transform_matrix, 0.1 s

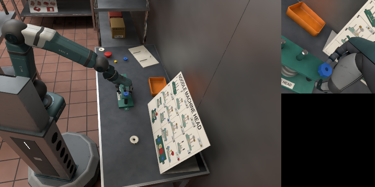R 160 -467 109, 0 0 -100, 18 -98 0, 25, tips 15 19 124, 15 76 126, 6 43 74. Base. Camera -544 -612 883, 68 5 -73, 15 -99 7
matrix: 0.984 0.177 0.000 0.160 0.177 -0.984 0.004 -0.467 0.001 -0.004 -1.000 0.109; gripper: 0.025; thumb: 0.015 0.019 0.124; index: 0.015 0.076 0.126; middle: 0.006 0.043 0.074
base: 0.000 0.000 0.000

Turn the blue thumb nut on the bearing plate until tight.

matrix: 0.988 0.157 0.000 0.149 0.157 -0.988 0.005 -0.464 0.000 -0.005 -1.000 0.109; thumb: 0.016 0.019 0.124; index: 0.015 0.075 0.126; middle: 0.006 0.044 0.074
